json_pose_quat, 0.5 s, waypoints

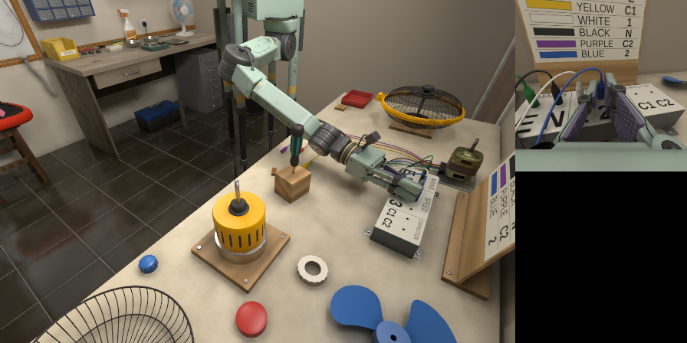R 994 -32 71, 94 34 -9, 34 -94 1, 11. Base. Camera 1274 -515 463, -74 29 -61, 37 93 -1
{"arm": {"position": [0.994, -0.032, 0.071], "rotation": [0.114, -0.726, -0.132, -0.666], "gripper": 0.011}, "base": [0.000, 0.000, 0.000]}

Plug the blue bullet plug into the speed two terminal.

{"arm": {"position": [0.994, -0.032, 0.073], "gripper": 0.023}}
